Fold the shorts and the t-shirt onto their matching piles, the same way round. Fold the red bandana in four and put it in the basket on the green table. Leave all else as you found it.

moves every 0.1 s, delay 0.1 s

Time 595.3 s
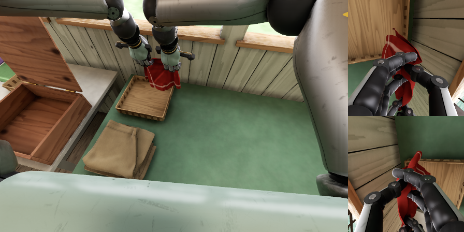C557 R502603384513588546477548415000t500494642i523487640m500510649r477499645e552520310 L469605392512588547522452585000t500506642i523509640m500490649r477505644e409516310 E505557

B503533505
B503528505
B502523504
B502517502
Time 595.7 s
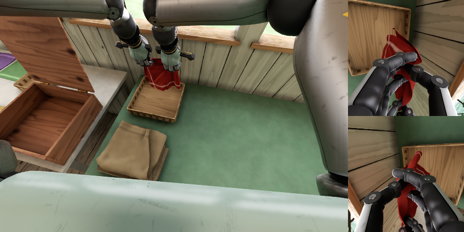C557 R502603384513588546477548415000t500494642i523487640m500510649r477499645e554520310 L469605392513588547522452585000t500506642i523509640m500490649r477505644e411516310 E505557

B501512502
B501507501
hold
hold
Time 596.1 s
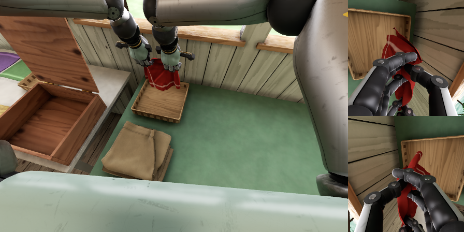C557 R502603384513588546477548415000t500494642i523487640m500510649r477499645e552520310 L469605392512588547522452585000t500506642i523509640m500490649r477505644e409516310 E505557

L501499499
hold
hold
L500499499
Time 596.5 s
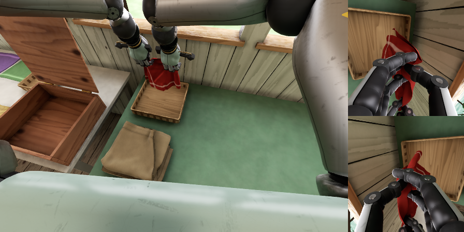C557 R502603384513588546477548415000t500494642i523487640m500510649r477499645e551520310 L469605392512588547522452585000t500506642i523509640m500490649r477505644e408516310 E505557

hold
hold
hold
hold
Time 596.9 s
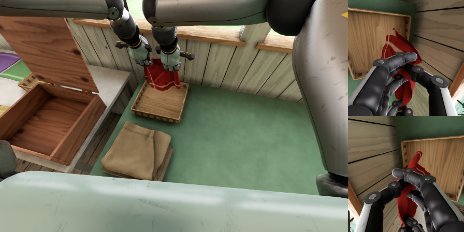C557 R502603384513588546477548415000t500494642i523487640m500510649r477499645e551520310 L469605392512588547522452585000t500506642i523509640m500490649r477505644e408516310 E505557

hold
hold
hold
hold
hold
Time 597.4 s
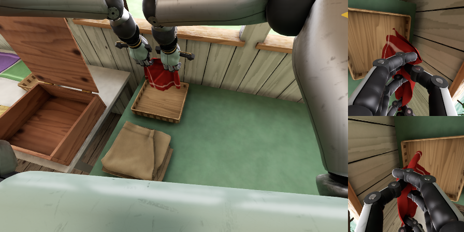C557 R502603384513588546477548415000t500494642i523487640m500510649r477499645e551520310 L469605392512588547522452585000t500506642i523509640m500490649r477505644e408516310 E505557

R502499502 L502499502
R503499506501500500500 L503499506
R504501510 L503500510501500500500
R505502513501500500500 L504501513
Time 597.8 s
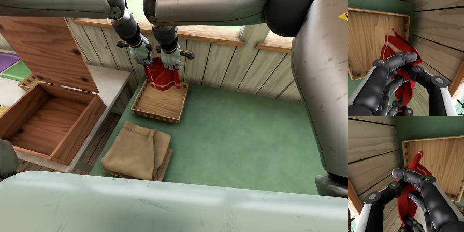C557 R502603385513587547477548416000t500494642i523487640m500510649r477499645e551520310 L470605394512588547522452585000t500506642i523509640m500490649r477505644e410516311 E505557

R505502514502500500500 L505502515502500500500
R505503515 L506502516502500499500
R505504515502499500500 L505503515
R505505515 L505504514502500500500
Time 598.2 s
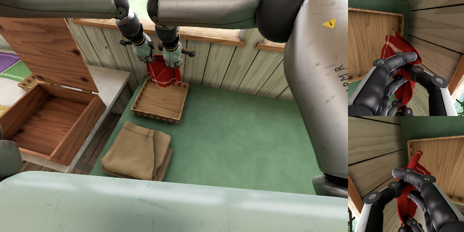C557 R504605393513587548478550416000t500494642i523487640m500510649r477499644e549523311 L471606401513587548522450584000t500506642i523509640m500490649r477505644e413518313 E505557

R506506514502500500500 L505505514t500481489i500501500
R505507513502500500500 L505505514502500499500
R504507512502500499500 L504506512
R504507510502500499500 L503506510502499500500
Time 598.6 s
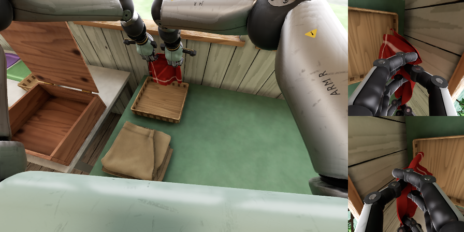C557 R505608400513585550478552417000t500494642i523487640m500510649r477499644e547527312 L473609408513585550522448583000t500506642i523510640m500490649r477505643e417521316 E505557

R503508509 L503507509
R504509509 L504508509501500500500
R504511508501500500500 L504509509
R504513507 L503511508501500499500
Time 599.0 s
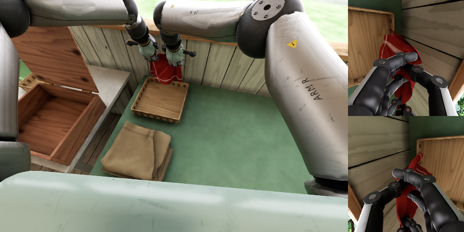C557 R506612404514585551479553418000t500494642i523487640m500511649r477499644e544532312 L474612412513585551521447582000t500505642i523510640m500490649r477506643e421525318 E505557

R504514507502500500500 L503512507
R503515506 L502514506501500500500
R502514504 L502512505
R503512503e496519501 L502511503501500500500
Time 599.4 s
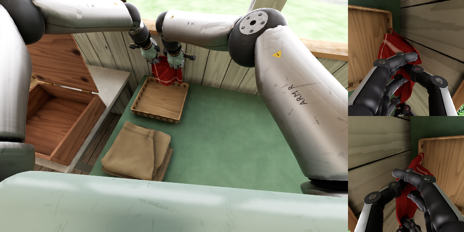C557 R507619408514584553479554419000t500494642i523487640m500511649r477498644e542537313 L475619416514584552521446582000t500505642i523510640m500490649r477506643e424530320 E505557

R503508502e498518501 L502507502
R503506500 L501505501
R502503498
R501500498501500500500
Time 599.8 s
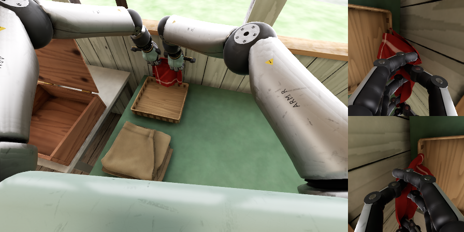C557 R508623409514584553479554419000t500494642i523487640m500511649r477498644e541543313 L476623418514584553521446581000t500505642i523510640m500490649r477506643e425533321 E505557

hold
hold
hold
hold
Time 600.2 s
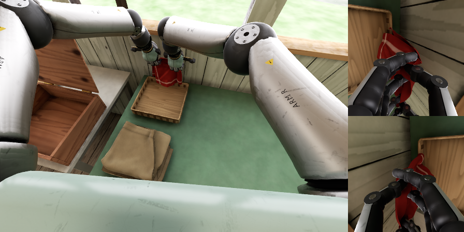C557 R508623410514584553479555419000t500494642i523487640m500511649r477498644e541543314 L476623418514584553521446581000t500505642i523510640m500490649r477506643e425533322 E505557

hold
hold
hold
hold
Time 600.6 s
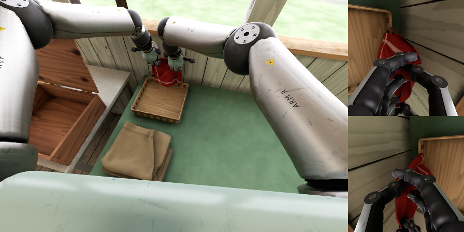C557 R508623410514584553479555419000t500494642i523487640m500511649r477498644e541543314 L476623418514584553521446581000t500505642i523510640m500490649r477506643e425533321 E505557

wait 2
L501499498
R502502497 L501502498
R502505496 L501505497
R502508495e502511501 L501508496501500500500
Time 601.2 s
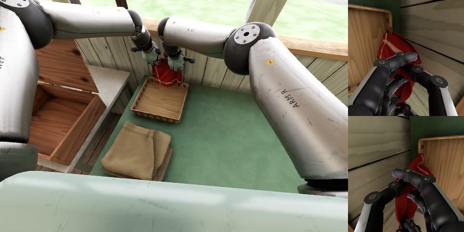C557 R508624410514584553479555419000t500494642i523487640m500511649r477498644e542543314 L476623418514584553521446581000t500505642i523510640m500490649r477506643e425533322 E505557

R502511494e504513502 L501511495e498514502
R501513492 L500513494e496517502
R500512491499500501500 L499513492e497514502
R500511489 L498511490499500500500e497510501
